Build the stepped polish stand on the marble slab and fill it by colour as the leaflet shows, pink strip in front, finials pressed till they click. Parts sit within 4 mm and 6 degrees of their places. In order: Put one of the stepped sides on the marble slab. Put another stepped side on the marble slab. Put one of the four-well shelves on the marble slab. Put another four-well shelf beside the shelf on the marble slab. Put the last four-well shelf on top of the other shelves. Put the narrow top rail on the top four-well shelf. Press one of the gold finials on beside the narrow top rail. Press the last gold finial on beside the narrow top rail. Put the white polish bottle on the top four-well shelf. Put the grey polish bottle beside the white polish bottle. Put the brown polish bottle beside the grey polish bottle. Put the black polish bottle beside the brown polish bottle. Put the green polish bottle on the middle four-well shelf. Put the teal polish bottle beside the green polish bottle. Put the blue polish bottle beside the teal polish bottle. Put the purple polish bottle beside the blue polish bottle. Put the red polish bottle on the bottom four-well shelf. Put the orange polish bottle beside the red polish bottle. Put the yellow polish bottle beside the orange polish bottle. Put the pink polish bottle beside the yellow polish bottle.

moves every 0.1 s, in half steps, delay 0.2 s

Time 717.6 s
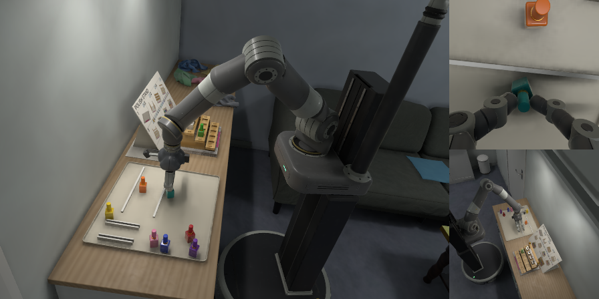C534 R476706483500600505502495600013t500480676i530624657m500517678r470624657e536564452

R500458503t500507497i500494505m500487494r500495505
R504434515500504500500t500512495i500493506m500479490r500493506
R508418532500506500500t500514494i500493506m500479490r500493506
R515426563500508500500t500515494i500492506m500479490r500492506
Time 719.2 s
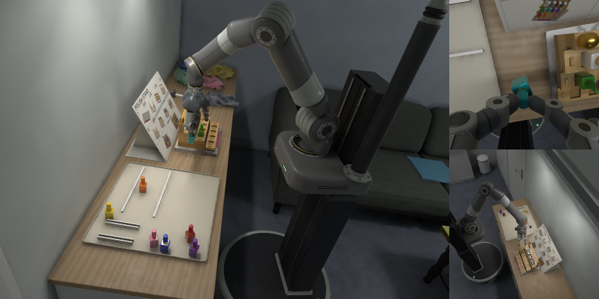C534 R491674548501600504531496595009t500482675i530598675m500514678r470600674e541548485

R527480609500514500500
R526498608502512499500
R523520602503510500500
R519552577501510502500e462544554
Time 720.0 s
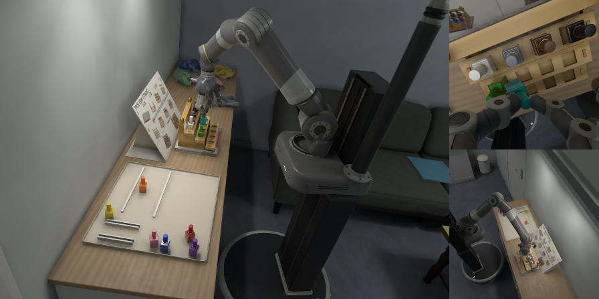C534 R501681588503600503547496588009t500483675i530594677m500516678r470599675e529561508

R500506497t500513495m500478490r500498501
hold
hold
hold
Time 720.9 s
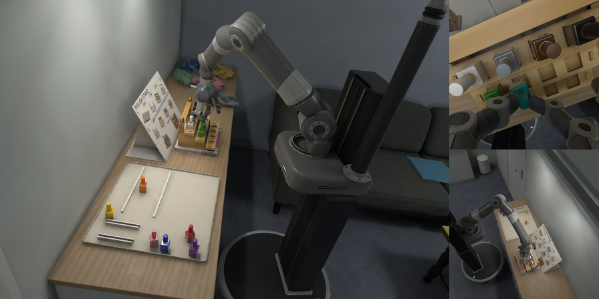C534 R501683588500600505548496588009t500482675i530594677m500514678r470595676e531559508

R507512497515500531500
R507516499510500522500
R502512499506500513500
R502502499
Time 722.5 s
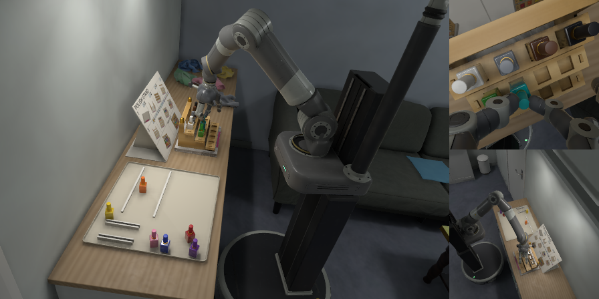C534 R501684588497599517549487586009t500482675i530594677m500514678r470595676e531558501

R499506498
R500512500
R500514500502500499500
R500514500
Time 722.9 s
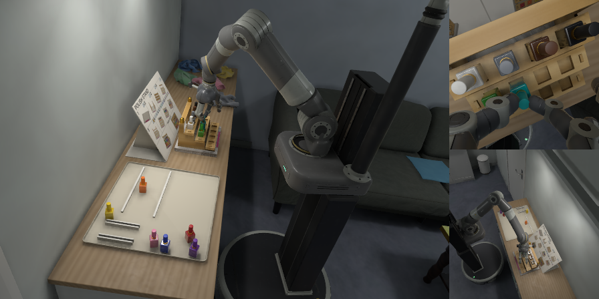C534 R501685588497599517549487586009t500482675i530594677m500514678r470595676e530559502

R500514500
R502512499
R502506499
R500502500
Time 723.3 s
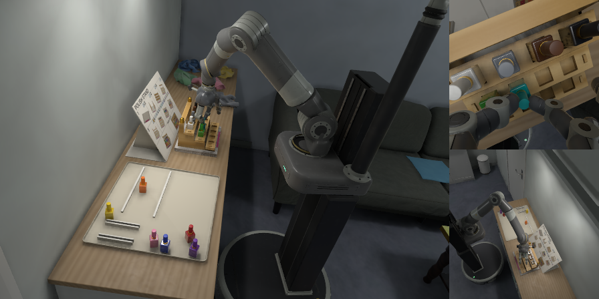C534 R501688588498598517549486586009t500482675i530594677m500514678r470595676e529560502

hold
hold
R500500500t500510496m500484493
R500498500t500503499m500494498
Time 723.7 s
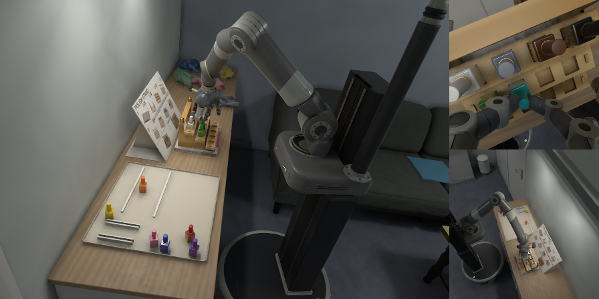C534 R501689588498598517549486586009t500482675i530594677m500515678r470595676e529560502

Rt500499500m500501500
R500494500t500498500m500502500
R500480500t500497500m500503500
R499464493t500496500m500503500
R497456464497500500500t500495500i500515492m500505500r500515492
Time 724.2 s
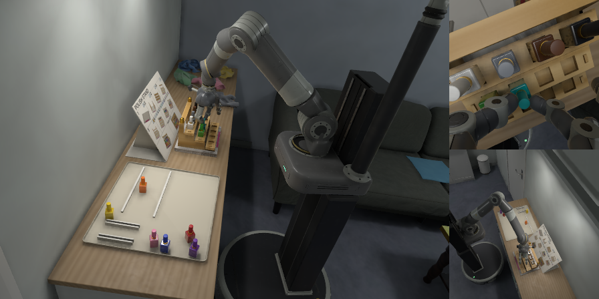C534 R501686588498598517549486586015t500479675i530594677m500518678r470595676e529559502

R493458434t500497500i500522487r500520489
R489478404499502498500i500523486r500520488
R486502388t500499500i500516489r500515489
R486512380497502497500i500510492r500511491
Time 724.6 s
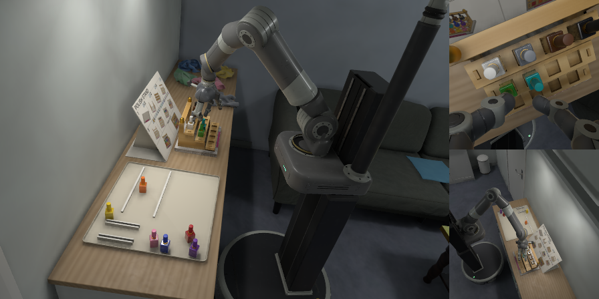C534 R500679574498599516550487586023t500476676i530614666m500522678r470613667e535553491

R487514379i500505495
R486512380496500498500i500503497r500505496
R486512380496502498500i500505496
R486512380496502498500i500505496
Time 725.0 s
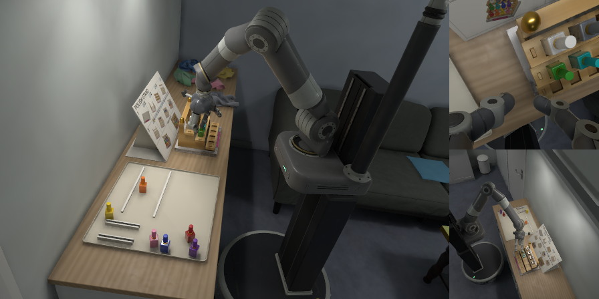C534 R496681548499599515550488586023t500475676i530620661m500522678r470624658e540551474

R486512380496502498500
R486512380494502499500e526508433
R487514382e525510436
R487512382496500498500
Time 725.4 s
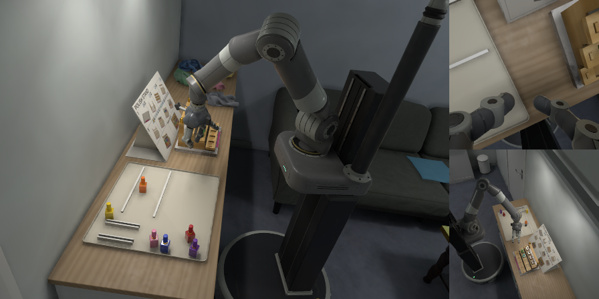C534 R493684521500599513552489585024t500475676i530624658m500522678r470625657e546552458

R487512382496502498500
R486512380494502499500
R486512380
R487512382496502498500
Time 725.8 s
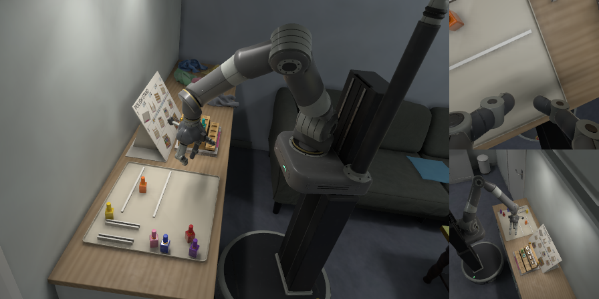C534 R490687491501600510553491584024t500475676i530623658m500522678r470625657e552554445

R487512382496502498500
R486512380494502499500
R487512379
R487512382497500500500
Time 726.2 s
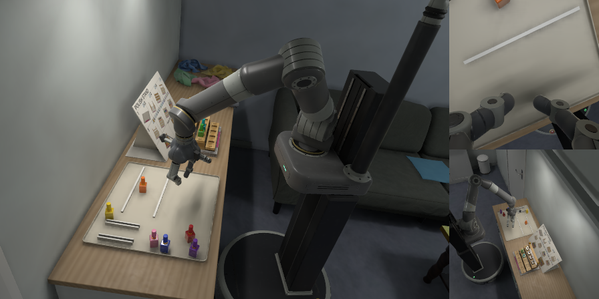C534 R487689467502600508554493584024t500475676i530623658m500522678r470625657e558559434

R487512382497502500500
R487512382494502499500
R487512385
R487510392497500500500
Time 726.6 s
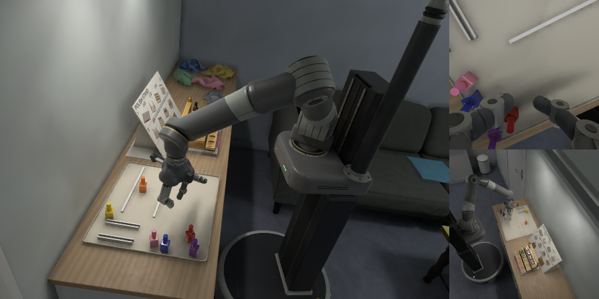C534 R484692438503600505555494583024t500475676i530623658m500522678r470625657e562566424

R489512404
R493518434
R495524465
R497516487496500501500i500502498
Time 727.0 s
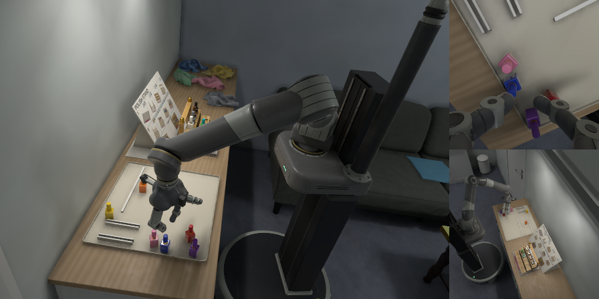C534 R482696419503600505555494583024t500475676i530623658m500522678r470625657e564574418

hold
hold
hold
R500518503500502500500
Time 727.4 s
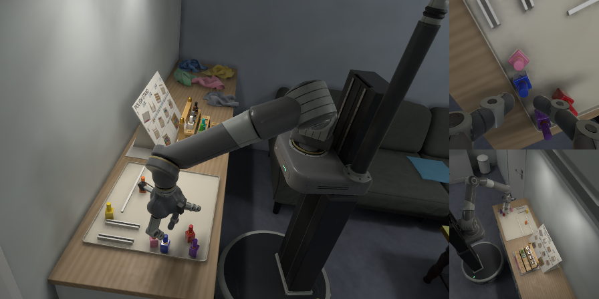C534 R481697418503600504555495583024t500475676i530623659m500522678r470625657e563575417

R498536504
R498540504
R498532501
R500518500
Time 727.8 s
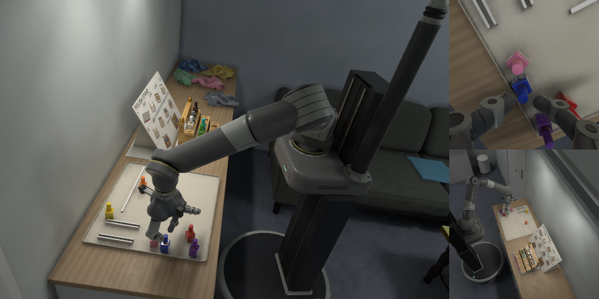C534 R481704419503600504556495583024t500475676i530623659m500522678r470625657e561579416

hold
hold
hold
hold
R500502500t500504500i500502498m500496500
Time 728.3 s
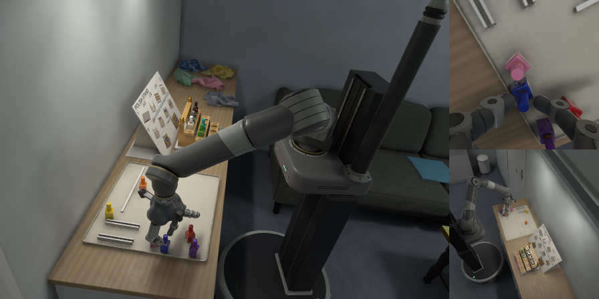C534 R481706419503600504556495583024t500475676i530623659m500522678r470625657e560580416

Rm500495500
Rt500504500m500495500
Rt500504500m500495500
Rt500504500m500495500
Rt500504500m500495500
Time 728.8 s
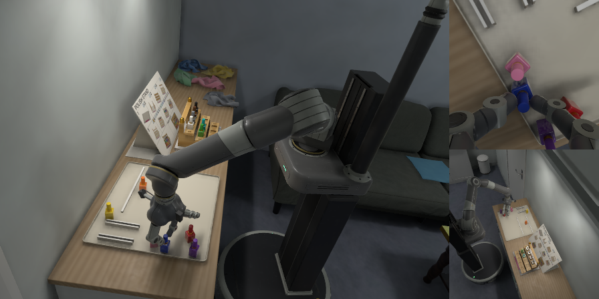C534 R481706419503600504556495583013t500480676i530622659m500516678r470625657e560580416

Rt500502499m500496498
R500498500t500507497i500499500m500488495r500497503
R501480502t500512495i500496504m500480491r500493506
R501458507t500513494i500493506m500479490r500491508
R504444530t500514494i500493505m500479490r500492506
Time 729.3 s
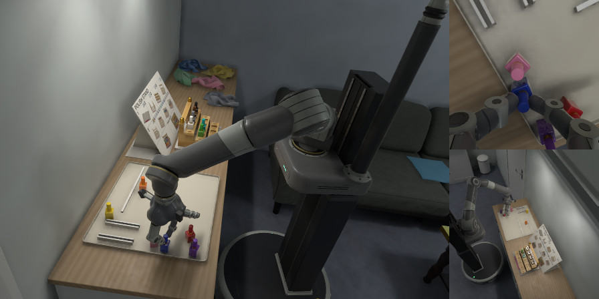C534 R481703419502600504556496583010t500481675i530618663m500514678r470620661e560579416

R508442561i500493505r500492506e513454526
R509456591500498500500i500493505r500493505e504454533
R512472611i500493505r500497502e491456540
R513478618
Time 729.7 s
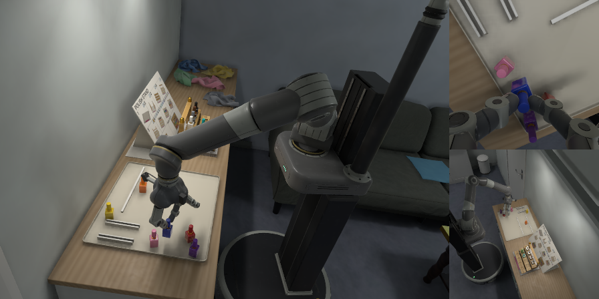C534 R483693431502600504556496583009t500482675i530611668m500514678r470609670e563569422

R513480618i500498501
R512480616502498499500
R512480616
R513480618i500498501
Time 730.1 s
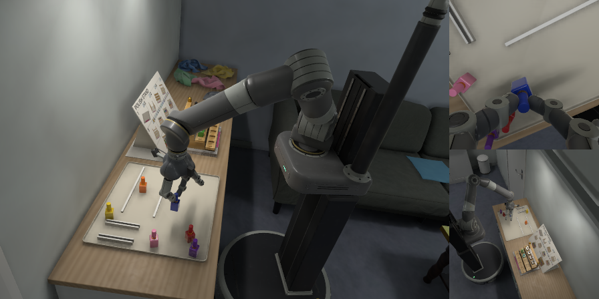C534 R485689458502600503555496584009t500482675i530606671m500514678r470605672e559560433

R515480617502498499500i500496502
R512480616
R512480616i500496502
R513480618i500496502
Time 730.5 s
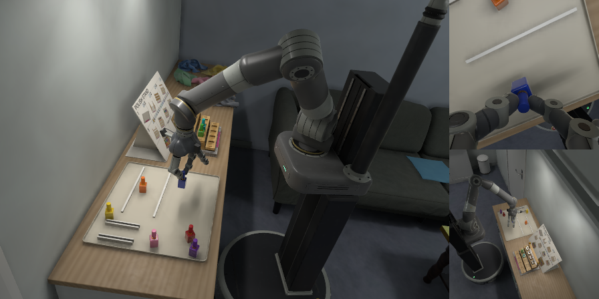C534 R489684487502600503554496584009t500482675i530603673m500514678r470605672e555553445

R513480618502498499500
R515480617i500496502
R513480615
R512480616500498500500
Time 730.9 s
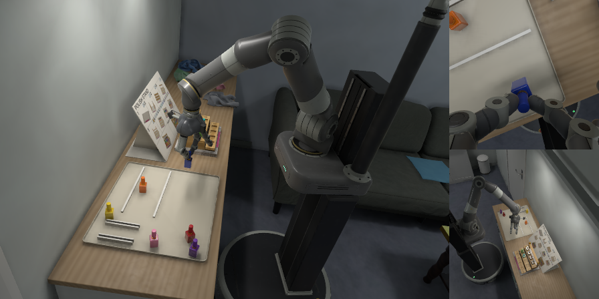C534 R491680510503600504553496585009t500482675i530599675m500514678r470605672e549549458

R513480618
R513480618
R513480615503498500500
R512480616
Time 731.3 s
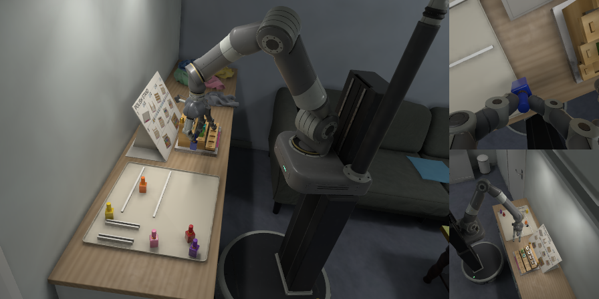C534 R494676536503600503552496585009t500482675i530598675m500514678r470605672e544548473

R513480618
R513480618e472514561
R513480615500498500500e472518564
R513480615
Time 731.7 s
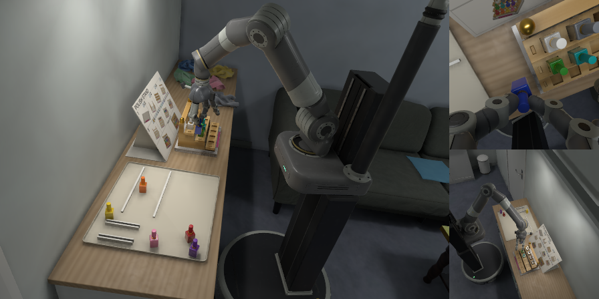C534 R498671565503600504551495586009t500482675i530598675m500514678r470605672e538550487

R512484616
R513502615
R513524608
R510554582501498502500
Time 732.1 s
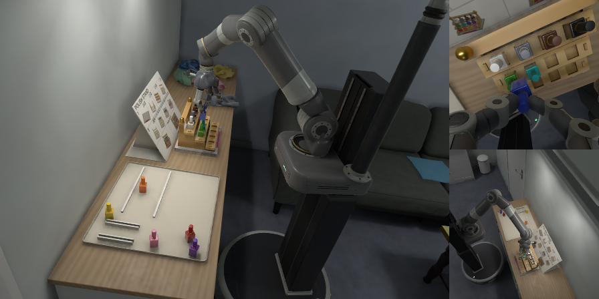C534 R500669588503600503550496586009t500482675i530598675m500514678r470605672e532556504

R506576552
R502570524
R501550507
R500524497
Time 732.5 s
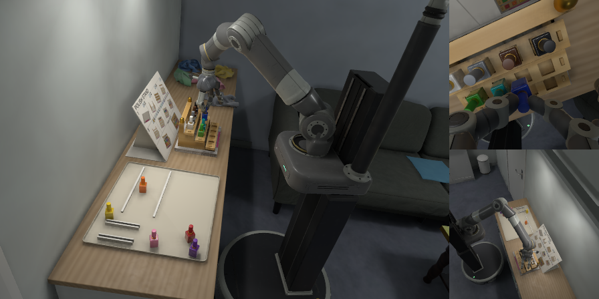C534 R502683601503600503549496587009t500482675i530598675m500514678r470605672e527566517

R500506497
hold
hold
R497506500503502497500
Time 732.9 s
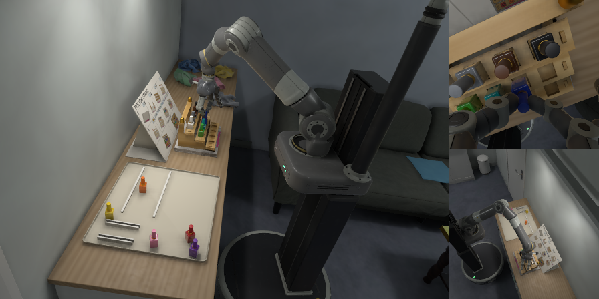C534 R502686601502600504549496587009t500482675i530598675m500514678r470605672e526567517

R497510500
R497512500500502497500
R500512500
R500514500
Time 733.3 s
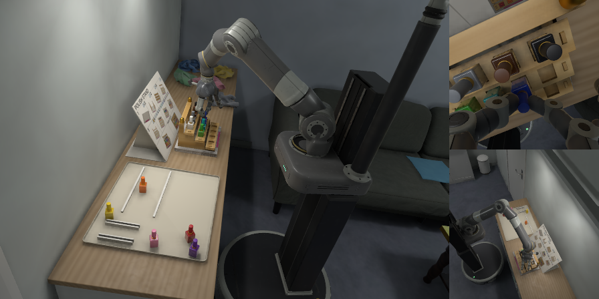C534 R501688601504600505550494586009t500482675i530598675m500514678r470605672e525569517

R500512500
R500508500
hold
hold
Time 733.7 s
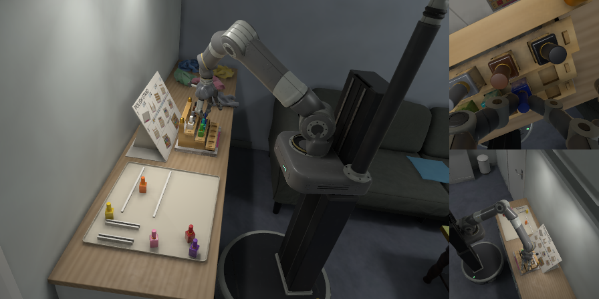C534 R501690601504600505551494586009t500482675i530598675m500514678r470605672e524571517

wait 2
Rt500507498i500499500m500489496r500501499
R500498500t500501500i500499500m500499500r500501500
Rt500498500i500501500m500501500r500501500
R500494500t500497500i500501500m500502500
R500480497t500496499m500503499
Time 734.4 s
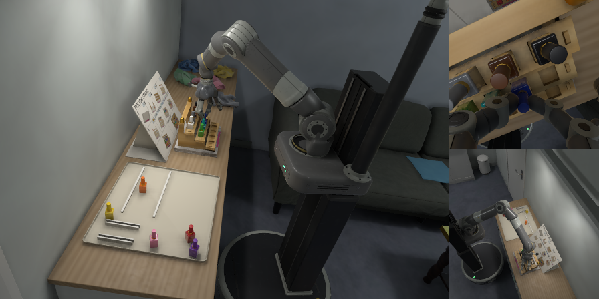C534 R501690601504600505551494586011t500481676i530596676m500515678r470604673e524570517

R501464492t500496500i500501499m500504500r500501499
R501454466500496500500t500498500m500504500r500502499
R501456435500494500500i500506497m500504500r500506496
R502476403500492500500i500516491r500511492
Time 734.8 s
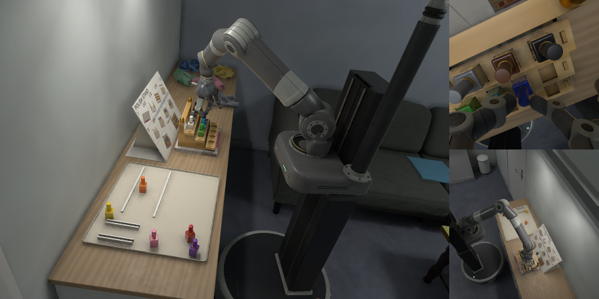C534 R502685600504600505550494586019t500477675i530598675m500519678r470604673e526565513

R504500384500490500500t500499500i500516490r500516488
R503510379500490497500i500513491
R503510379499490498500i500506495r500511492e525472420
R503510379499488498500i500507495
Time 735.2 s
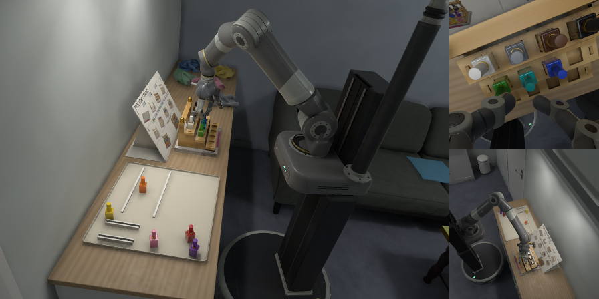C534 R502681574503600506544493590022t500476675i530613667m500522678r470614666e533555496

R504510381499488498500i500507494r500505496
R503510379499486498500i500505496r500506494
R503510379498486501500i500507493
R503510379498486501500i500506495r500504496
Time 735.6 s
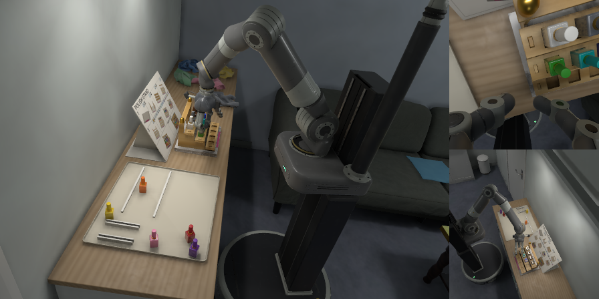C534 R503683547503600506535493594023t500476675i530619662m500522678r470621660e540549480

R503510379499486498500
R503510379499486498500r500505496
R503510379497486500500r500505496
R504510378497486500500
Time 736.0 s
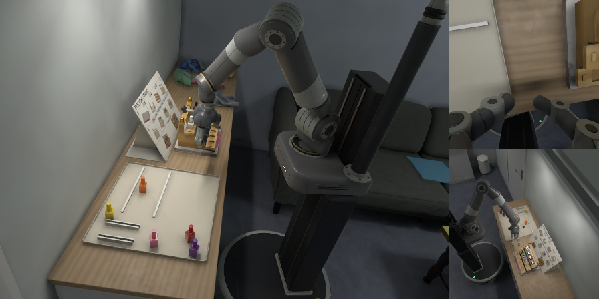C534 R503686520502600506524493597023t500476675i530625657m500522678r470621660e550545468

R504510378498486501500
R503510379498486501500
R503510379499486498500
R504512381499486498500
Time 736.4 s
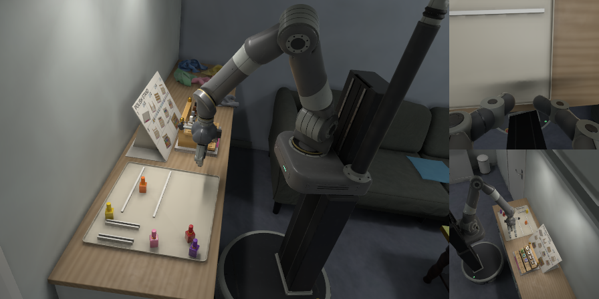C534 R504688493501600506514494599023t500476675i530625657m500522678r470624658e559544457

R503512379497486500500
R503510379498488501500e531512449
R503508379498488501500e533516448
R504510378497488500500
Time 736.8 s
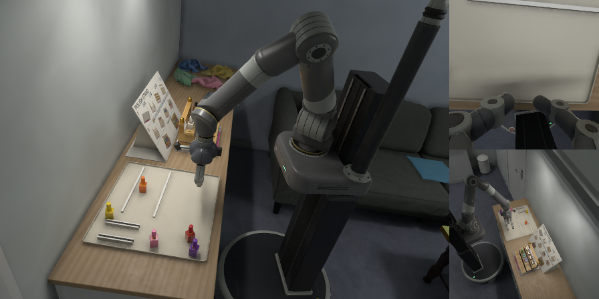C534 R504690470501600506505494600023t500476675i530625657m500522678r470624658e566546445

R504510381497488500500
R502510382498488501500
R502510382498490501500
R502510388497492500500
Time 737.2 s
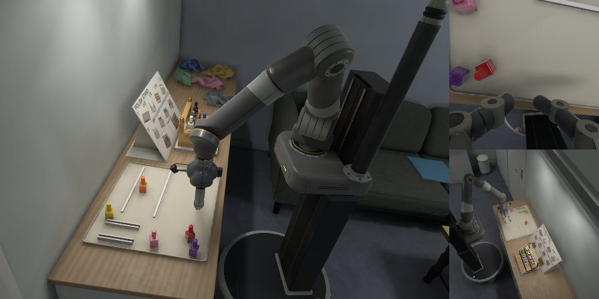C534 R505692440500600506495494600023t500476675i530625657m500522678r470624658e573551434

R503510402497492500500
R501516435498494501500
R501522463
R499516486
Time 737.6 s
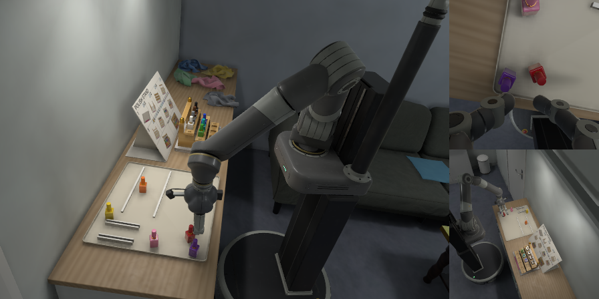C534 R506695419499600505489495599023t500476675i530625657m500522678r470623658e576557426

hold
hold
hold
R500520503
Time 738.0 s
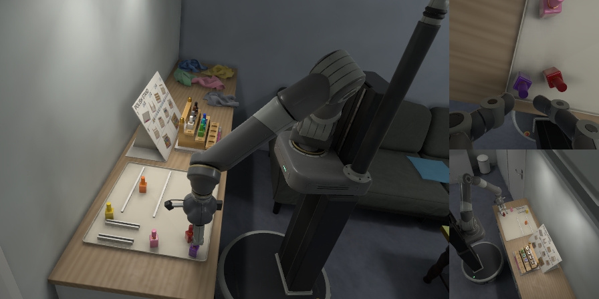C534 R506697417499600505489495599023t500476675i530625657m500522678r470623658e576559425

R500538503
R498540501
R498530501
R501518502
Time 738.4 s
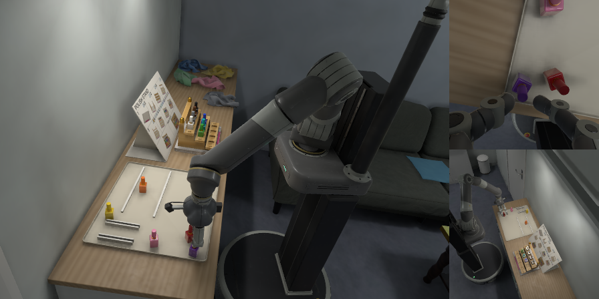C534 R505704417499600505489495599023t500476675i530625657m500522678r470623658e573562423

R500506500500500500500
hold
hold
R500500500t500503500m500497500
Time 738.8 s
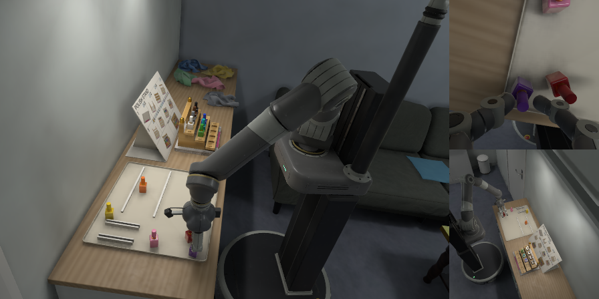C534 R506706417499600505489495599023t500476675i530625657m500522678r470623658e572564422

Rm500496500
R500502500t500504500m500496500
Rt500504500m500496500
Rm500496500
Rt500504500m500496500
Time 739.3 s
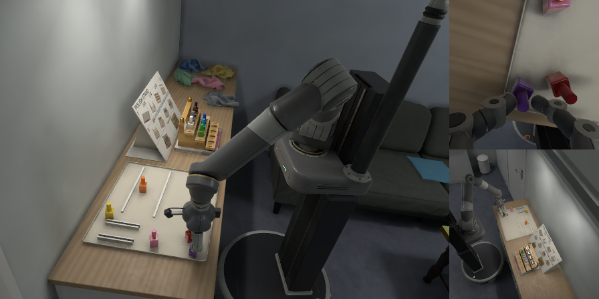C534 R506706417499600505489495599016t500479675i530625657m500518678r470623658e572564422

Rt500499500m500500501
R500496500t500504499i500499501m500493497r500499500
R500480500t500509496i500495504m500484493r500496503
R500458503t500513495i500491508m500479490r500493506
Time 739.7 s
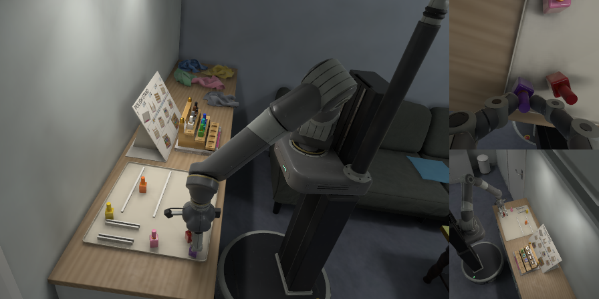C534 R506706417499600505489495599013t500480676i530624657m500517678r470623659e572564422

R500430510500498500500r500493505
R500410523t500513495i500492506r500494504
R499410550i500492506r500495504
R498422577502498499500i500492506r500492505
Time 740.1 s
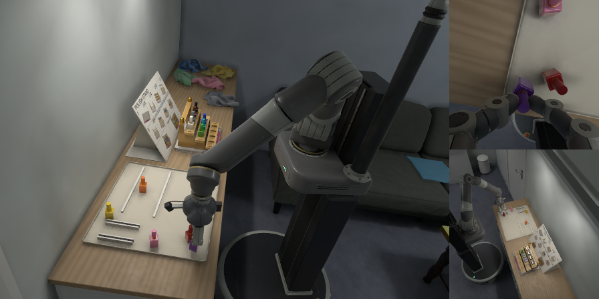C534 R505692419499600504488495599009t500482675i530616665m500514677r470612667e577555429

R498448599500496497500i500492505r500492505e505456557
R498470612500496497500i500496503r500495503
R498484618502496499500r500496502
R498488618503496500500i500498501r500496502
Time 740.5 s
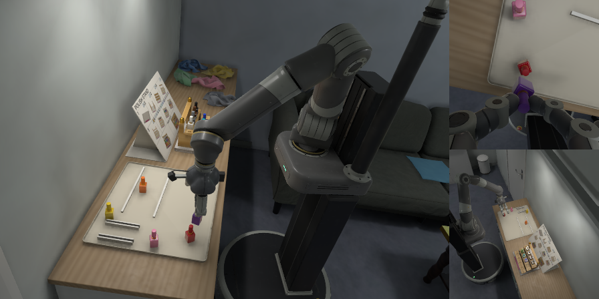C534 R505680437499600504486496599009t500482675i530607671m500514677r470605672e579544442

R498490618503496500500i500501500
R499490617502496499500r500496502
R499490617502496499500
R498490618500496500500
